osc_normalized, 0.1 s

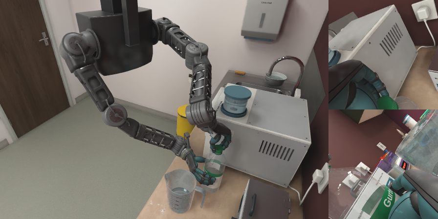R 631 16 105, 90 44 -4, 44 -90 0, 72, tips 14 3 125, 21 92 128, 4 89 125, -12 90 122. L 629 15 242, 0 0 -100, -24 -97 0, 27, tips 16 -26 124, 23 -69 125, 6 -68 124, -10 -43 56. Base. Camera 923 -544 826, -61 56 -56, 67 74 1

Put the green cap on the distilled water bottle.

[0.000, 0.000, 0.000, 0.000, 0.000, 0.000, -0.19, 0.000, 0.000, 0.000, 0.000, 0.000, 0.000, 0.000, 0.000, 0.000, 0.000, 0.000, 0.000, 0.002, 0.000, 0.004, 0.001, -0.003, -0.275, 0.75, -0.009, 0.003, 0.000, 0.000, 0.000, 0.000, 0.000, 0.000, 0.000, 0.000, 0.000, 0.000, 0.000, 0.000, 0.000]
